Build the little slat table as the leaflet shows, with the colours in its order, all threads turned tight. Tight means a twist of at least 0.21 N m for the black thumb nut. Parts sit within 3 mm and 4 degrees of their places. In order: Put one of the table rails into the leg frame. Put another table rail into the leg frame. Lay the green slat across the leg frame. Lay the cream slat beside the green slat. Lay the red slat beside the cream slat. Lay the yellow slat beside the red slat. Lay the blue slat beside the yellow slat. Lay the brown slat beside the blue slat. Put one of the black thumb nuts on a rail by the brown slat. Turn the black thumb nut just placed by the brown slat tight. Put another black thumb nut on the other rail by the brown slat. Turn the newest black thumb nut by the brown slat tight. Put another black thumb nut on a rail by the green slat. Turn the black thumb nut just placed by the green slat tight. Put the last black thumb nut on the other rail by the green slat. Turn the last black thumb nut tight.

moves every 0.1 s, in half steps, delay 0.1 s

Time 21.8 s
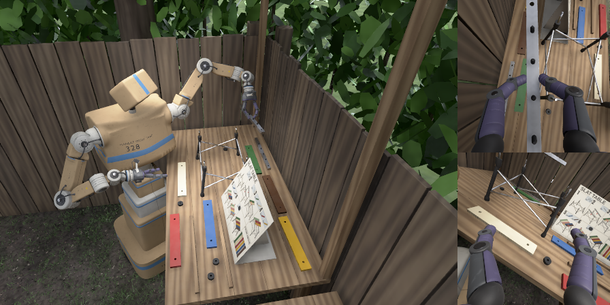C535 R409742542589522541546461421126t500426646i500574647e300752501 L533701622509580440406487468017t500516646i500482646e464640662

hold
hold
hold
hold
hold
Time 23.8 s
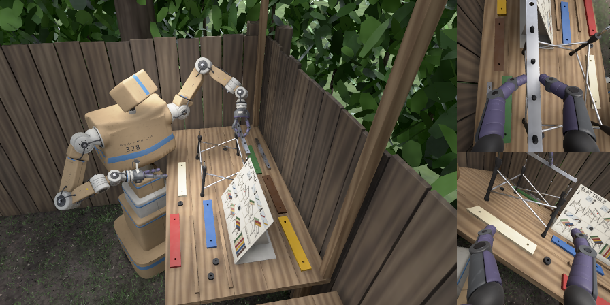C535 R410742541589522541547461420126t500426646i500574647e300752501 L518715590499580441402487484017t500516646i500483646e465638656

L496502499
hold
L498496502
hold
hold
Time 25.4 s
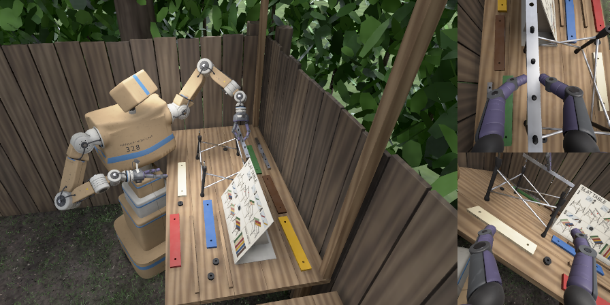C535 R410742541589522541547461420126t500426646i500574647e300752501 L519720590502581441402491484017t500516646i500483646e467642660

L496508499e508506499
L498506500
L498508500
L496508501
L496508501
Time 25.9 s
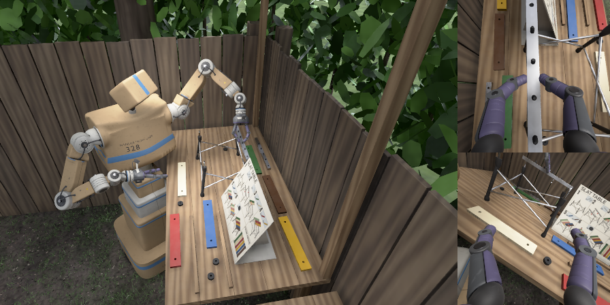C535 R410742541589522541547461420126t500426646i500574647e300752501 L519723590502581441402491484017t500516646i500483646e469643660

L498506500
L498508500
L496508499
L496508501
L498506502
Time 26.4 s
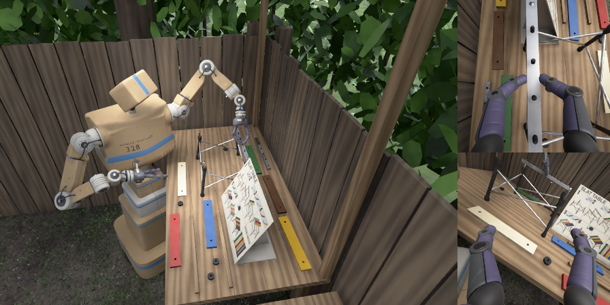C535 R410742541589522541547461420126t500426646i500574647e300752501 L519726590502581441402491484017t500516646i500483646e470644659

L498508502
L496508499
L496508499
L498506500
L498504502
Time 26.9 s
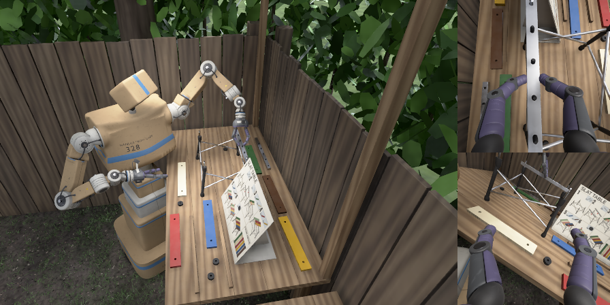C535 R410742541589522541547461420126t500426646i500574647e300752501 L518729589502581441402491484017t500516646i500483646e471645659

hold
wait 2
L498498500t500494498i500510496
Lt500499500i500501500
Lt500502500i500498500
Lt500504500i500496500
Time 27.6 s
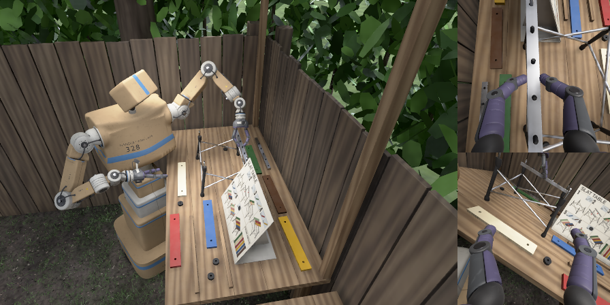C535 R410742541589522541547461420126t500426646i500574647e300752501 L519730590503581441402491484020t500518646i500482647e472645659

Lt500506500i500495500
hold
L496496501i500498500
hold
hold
hold
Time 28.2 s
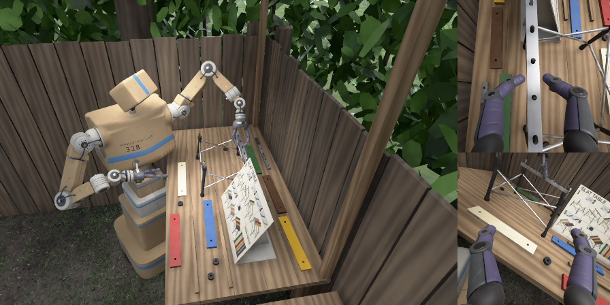C535 R410742541589522541547461420126t500426646i500574647e300752501 L519730590503581441402491484030t500524646i500477647e472645659

L498490500t500504500i500496500
L498482500
L498474500
L496470501
L498466502
L501464504
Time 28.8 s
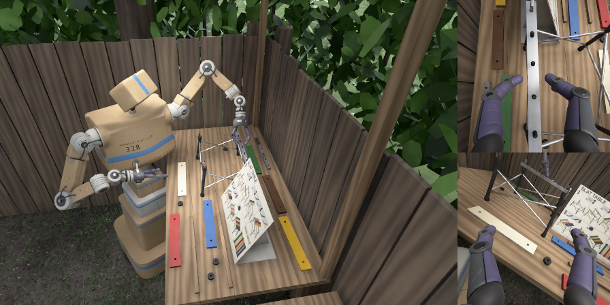C535 R410742541589522541547461420126t500426646i500574647e300752501 L519725590503581441402491483038t500528646i500473647e469643660

L505466507
L511468510
L521468521
L536468535
L549482557496504501500
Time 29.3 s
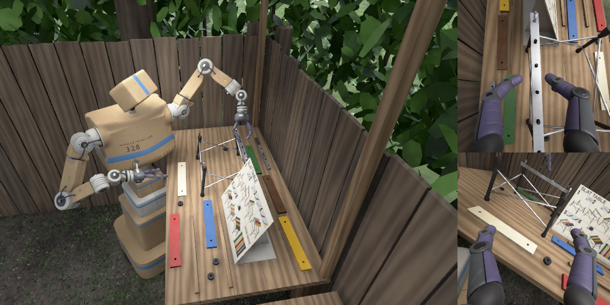C535 R410742541589522541547461420126t500426646i500574647e300752501 L523717593503581441402491484038t500528646i500473647e468643661

L557502572492508503500
L554526584489510505500
L543542588489510505500e544558516
L527554588491508505500e539556513
L515560587496506503500e532556514
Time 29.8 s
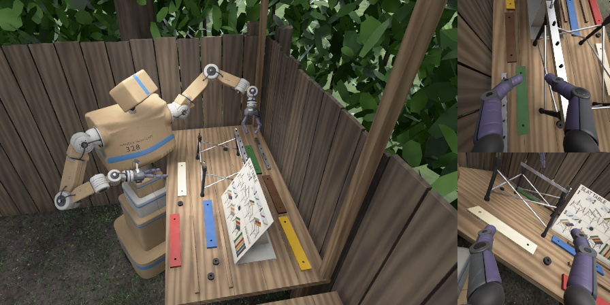C535 R410742541588522541547461420126t500426646i500574647e300752501 L536722613495576435401486492038t500528646i500473647e477655665

L505564583e526554518
L499566585502500500500e520550517
L495562584506494499500e514538514
L493560586508490497500e511532511
L491556586513486496500e510524503
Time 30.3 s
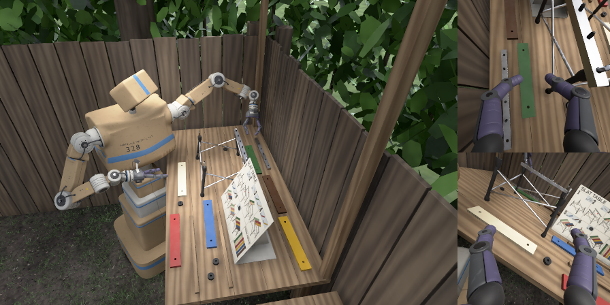C535 R410742541588522541547461420126t500426646i500574647e300752501 L538739635495577436401486491038t500528646i500473647e482667670

L488552587519484496500
L489542585521480495500
L489532581523478493500
L491522569521480493500
L492516558519482494500
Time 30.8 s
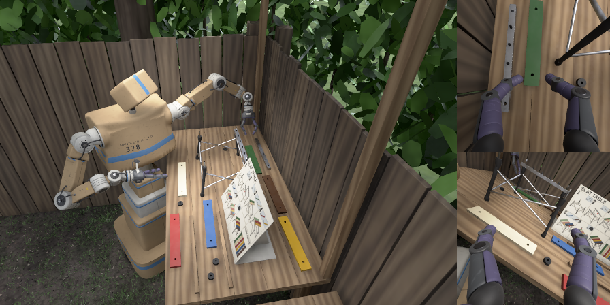C535 R410742541589522541547461420126t500426646i500574647e300752501 L536752657508586450404493473038t500528646i500473647e482665669

L495508540515486496500
L495502524510490497500
L496498512
L497498504502498500500
hold
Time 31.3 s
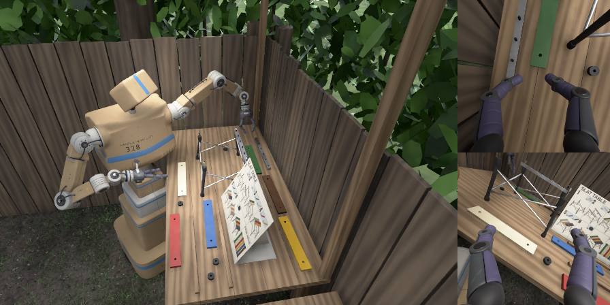C535 R410742541589522541547461420126t500426646i500574647e300752501 L536754665515590459407499463038t500528646i500473647e481663667

L498496500
B500500499
B500500490
B501500473
B501500455
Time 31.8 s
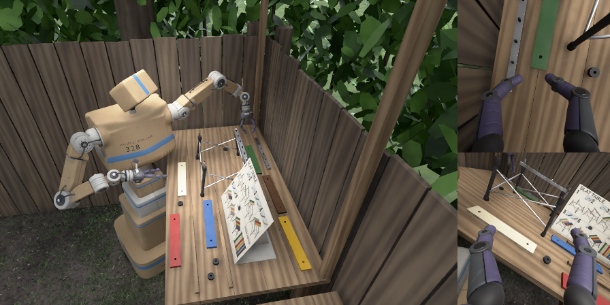C535 R408742539590522538544461419126t500426646i500574647e297752503 L538754660514590458406499466038t500528646i500473647e484663663

B502500442
B502500439
B502500440
B501500450
B500500467
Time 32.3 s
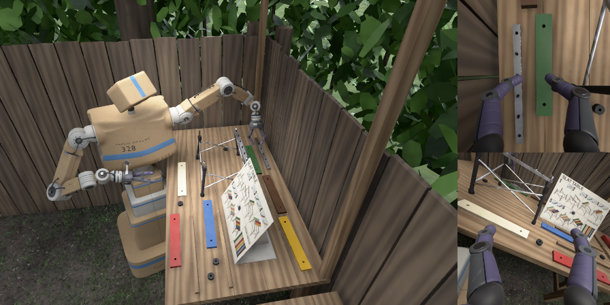C535 R397742531596522519527461412126t500426646i500574647e280752518 L548754623505590457401499486038t500528646i500473647e496663637

B500500485
hold
hold
hold
L497496504
L502500516
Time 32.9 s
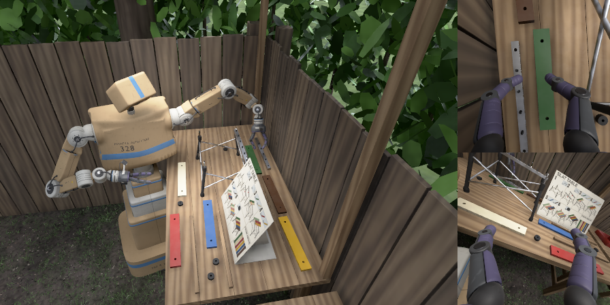C535 R395742531596522517524461411126t500426646i500574647e279752521 L549754618504590457401499489038t500528646i500473647e497663633

L510504534500498498500
L521508553502496498500
L528512566502494498500
L528524566504494499500
L527536558504496499500
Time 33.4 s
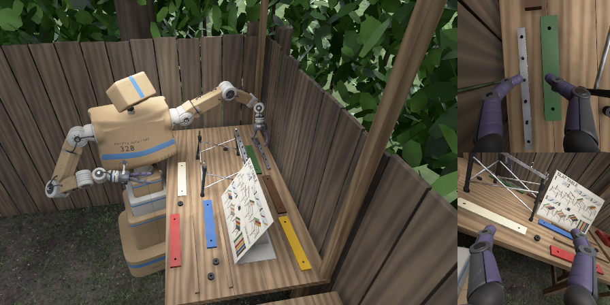C535 R395742531596522517524461411126t500426646i500574647e279752521 L554757630506590458401500486038t500528646i500473647e498673643

L518542535
L508542515
L501532506
L499518504
L498508502
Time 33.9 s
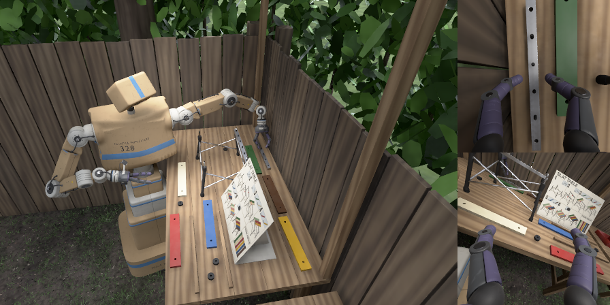C535 R395742531596522517524461411126t500426646i500574647e278752521 L558767636506591459401500485038t500528646i500473647e499684646

hold
hold
hold
L498510502502498500500
L498526502
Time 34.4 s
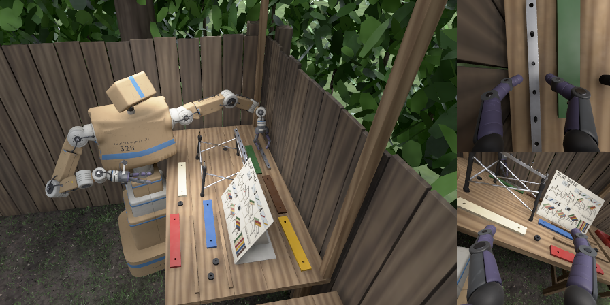C535 R395742531596522517524461411126t500426646i500574647e279752521 L558768637507591459401500484038t500528646i500473647e499685646

L498536502502500500500
L498534502
L498526502
L498518500
hold
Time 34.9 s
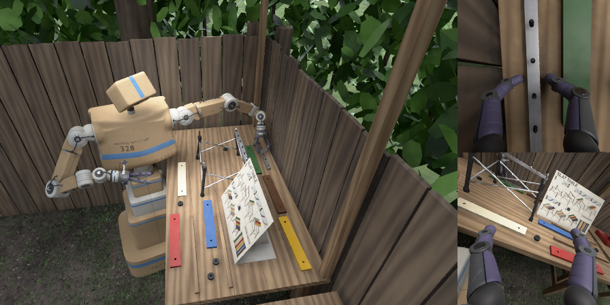C535 R395742531596522517524461411126t500426646i500574647e279752521 L558777637506592460401500484038t500528646i500473647e500691646

hold
hold
L498504502
L498506502
hold
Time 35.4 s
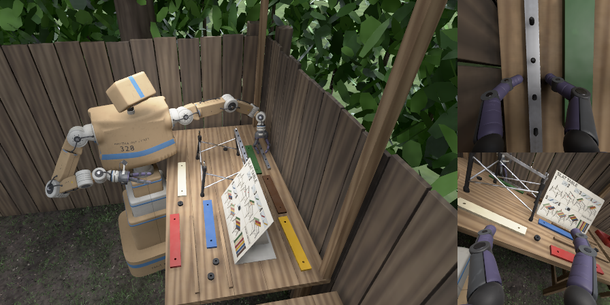C535 R395742530596522517524461411126t500426646i500574647e279752521 L558778637506592460401500484038t500528646i500473646e500692646

hold
Lt500495500i500505500
hold
hold
Lt500494500i500505500
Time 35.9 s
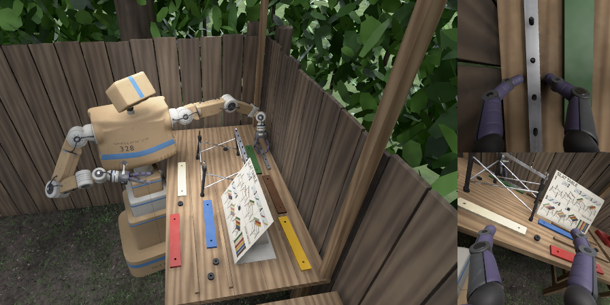C535 R395742530596522517524461411126t500426646i500574647e279752521 L558777637506592460401500484034t500526646i500476646e500692646

Li500505500
Lt500494500i500505500
Lt500494499i500505500
Lt500493499i500499500
hold
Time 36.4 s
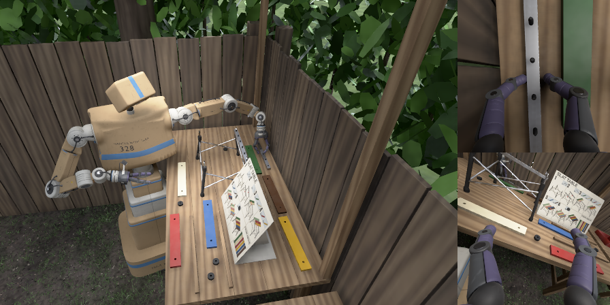C535 R395742530596522517524461411126t500426646i500574647e279752521 L557777637506592460401499484025t500524647i500482647e500692646

Lt500494500i500498500
hold
Lt500494499
Lt500493499
hold
hold
Lt500494499
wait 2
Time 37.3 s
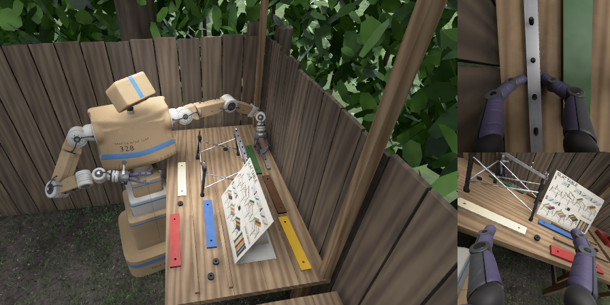C535 R395742530596522517524461411126t500426646i500574647e279752521 L557777637506592460401499484022t500519646i500480646e500692646

Lt500496499i500505499
Lt500491497i500512496
Lt500486495i500519493
Lt500486495
hold
hold
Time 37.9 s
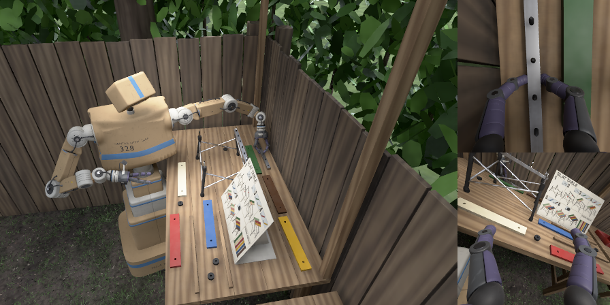C535 R395742530596522517524461411126t500426646i500574647e279752521 L557778637506592460401499484017t500517646i500484646e500692646

L502498500t500486495
L502490498
L501478492
L500462484t500491497i500511496
L499446460t500492497i500509497
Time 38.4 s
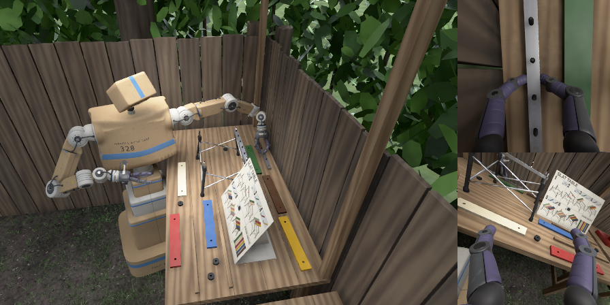C535 R395742531596522517524461411126t500426646i500574647e279752521 L558775635506592461401500484017t500517646i500483646e501688644

L500436436t500493497
L501436413t500491497i500511496
L501438403t500490496i500513495
L497440401t500489496i500515494
L493438400t500488495i500517493
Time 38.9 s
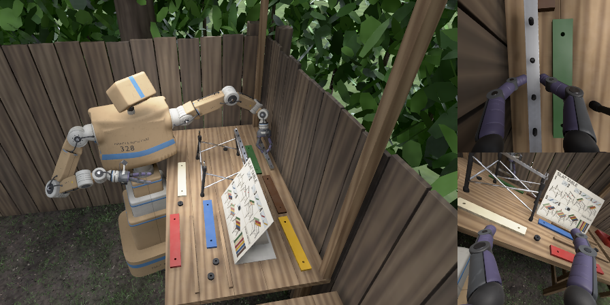C535 R395742530596522517524461411126t500426646i500574647e279752521 L559760613507592461401500484017t500516646i500483646e501670630

L489436402500498500500t500487495i500518493
L485434403500496498500
L475430412500492498500
L469424417502488498500
L466430435502486498500
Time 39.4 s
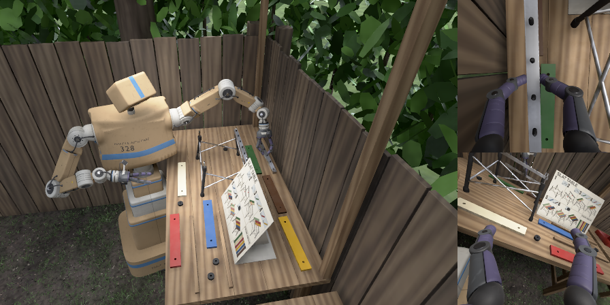C535 R395742531596522517524461411126t500426646i500574647e279752521 L554743589510592463402502478017t500516646i500483646e494652614

L468440455502486498500
L472448468500486498500e457454488
L467446471502486498500e452454542
L454436470502484498500e446456586
L437424470504484499500e450468592
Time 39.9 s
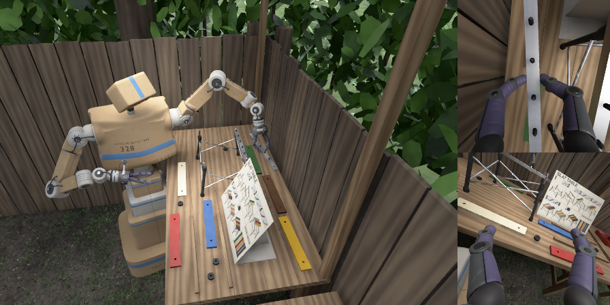C535 R395742531596522517524461411126t500426646i500574647e279752521 L546729579517593466406504465017t500516646i500483646e481639619

L433424475506486497500e458480573
L430426479506488499500e466490558
L426430482504492499500e471496549
L420432481e472498543
L414436483502502500500e475498535
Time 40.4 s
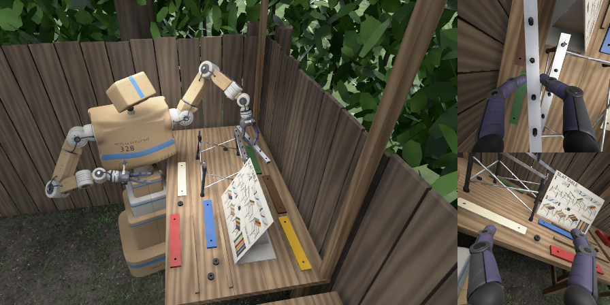C535 R395742531596522517524461411126t500426646i500574647e279752521 L528712574522593471410508457017t500516646i500483646e471636635

L408442482502508502500e484502532
L404454477499516504500e496510530
L401462473497524506500e508518527
L397472470497532506500e524526519
L392480466497538506500e537532511
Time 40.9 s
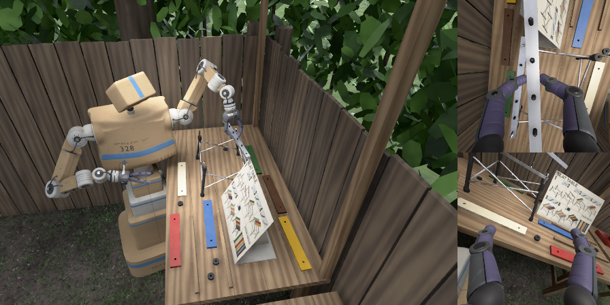C535 R395742531596522517524461411126t500426646i500574647e279752521 L503701568516594468404507472017t500516646i500483646e470639643

L392490462495542507500e549534498
L395498458495546507500e544526490
L399504458495548507500e534516484
L408508462495544507500
L422508465495540507500
